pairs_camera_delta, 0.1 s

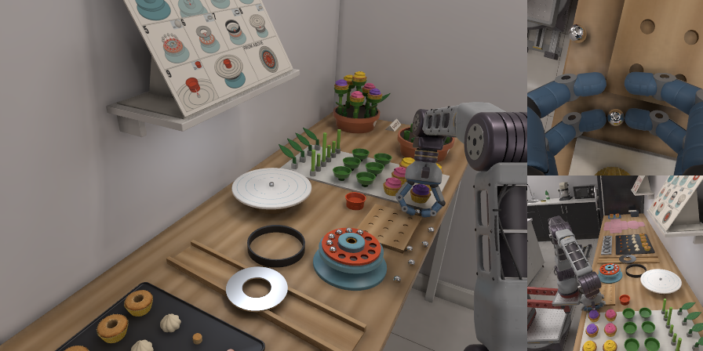R 421 110 1140, -11 99 8, -95 -13 28, 14, tips 19 -15 131, 18 16 131, -18 16 131, -18 -16 130. Camera 652, -2 -88 -47

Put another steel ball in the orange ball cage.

position x=-1 y=+2 z=+1 rotation rx=+0.1 ry=+0.0 rz=+0.0 grip=-7 thumb thumb_x=+0 thumb_y=+3 thumb_z=+0 index index_x=+0 index_y=-5 index_z=+0 middle middle_x=+0 middle_y=-5 middle_z=+0 ring ring_x=+0 ring_y=+5 ring_z=+0
